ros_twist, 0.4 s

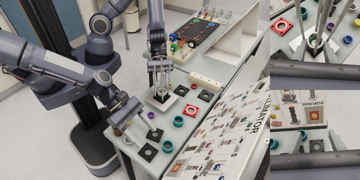R 609 -38 118, 78 10 -61, 13 -99 0, 62. L 470 191 66, 57 -51 -64, -66 -75 1, 39. Base. Camera 834 -220 630, -56 41 -72, 67 74 -9

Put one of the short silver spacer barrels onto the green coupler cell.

right_twist: {linear: {x: 0.000, y: 0.000, z: 0.000}, angular: {x: 0.00, y: 0.00, z: 0.00}}
right_gripper: {position: 0.062}
left_twist: {linear: {x: -0.004, y: -0.001, z: -0.005}, angular: {x: 0.00, y: 0.00, z: 0.00}}
left_gripper: {position: 0.036}
cmd_vel: {linear: {x: 0.000, y: 0.000}, angular: {z: 0.000}}
